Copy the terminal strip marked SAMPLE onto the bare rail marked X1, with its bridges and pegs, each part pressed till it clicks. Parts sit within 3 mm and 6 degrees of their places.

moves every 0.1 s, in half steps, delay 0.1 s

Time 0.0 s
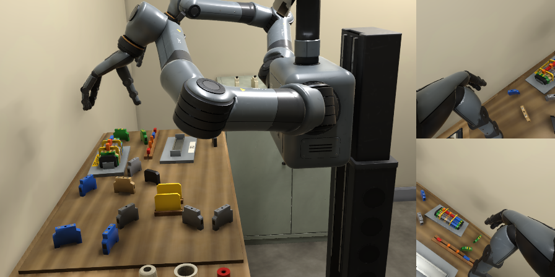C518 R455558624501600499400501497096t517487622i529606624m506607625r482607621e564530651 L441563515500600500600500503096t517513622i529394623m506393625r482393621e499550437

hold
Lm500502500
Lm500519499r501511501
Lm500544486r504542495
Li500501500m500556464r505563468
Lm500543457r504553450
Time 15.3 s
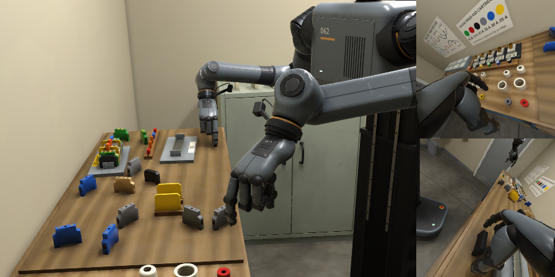C518 R502628619501600500498500400051t517501624i528593625m506544575r487540566e586579649 L520592421500600500572500569048t517498624i527410626m506456575r487460566e627531420

R502506500t500505500i500497500
Rt500505500
Rt500504500i500497500
Rt500504500i500497500
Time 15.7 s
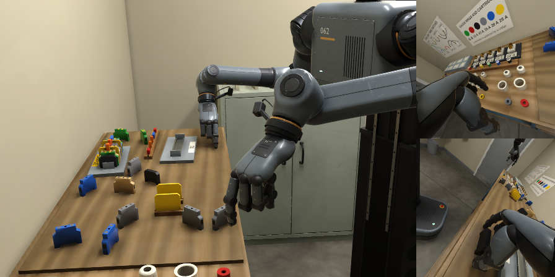C518 R502629619501600500498500400043t517507624i527590625m506544575r487540566e586579649 L520592421500600500572500569048t517498624i527410626m506456575r487460566e627531420

hold
Rt500503500i500497500
Ri500497500
Rt500502500i500497500
Rt500502500i500497500
Rt499502500i499497500
Rt499502500i500497500
Ri500496500
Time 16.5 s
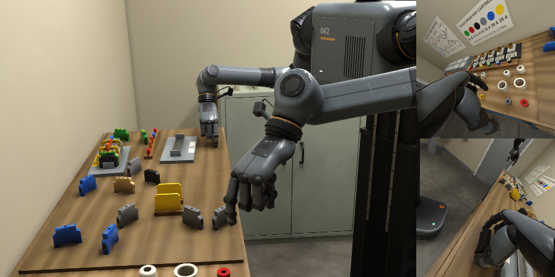C518 R502629619501600500498500400035t517512624i527583625m506544575r487540566e586579649 L520592421500600500572500569048t517498624i527410626m506456575r487460566e627531420

Rt500502500i500496500
Rt500503500i500496500
Rt500503500i499495500
Rt500505500i499494499
Rt501520497i498480496m500500497r500501498
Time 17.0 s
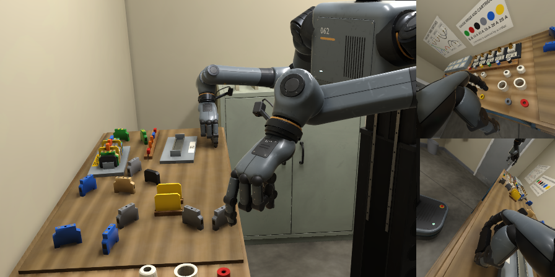C518 R502629619501600500498500400031t517514624i526579625m506544575r487540566e586579649 L520592421500600500572500569048t517498624i527410626m506456575r487460566e627531420

Rt503534491i497467489r500500497
Rt504539488i497464487m500500497r500500497
Rt506540488i497462486m500500497r500500497
Rt508539488m500500497r500500497
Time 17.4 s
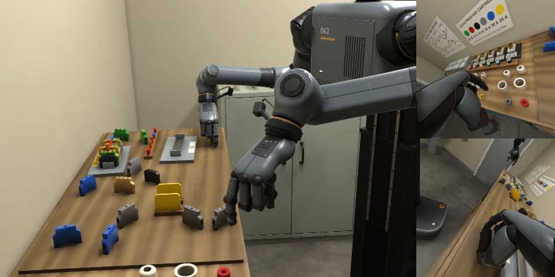C518 R502629619501600500498500400027t512517623i526577625m506544572r487540564e586579649 L520592421500600500572500569048t517498624i527410626m506456575r487460566e627531420

Rt510538488m500500497r500500497
Ri497462486m500500497r500500497
hold
R500496500m500500497r500501497
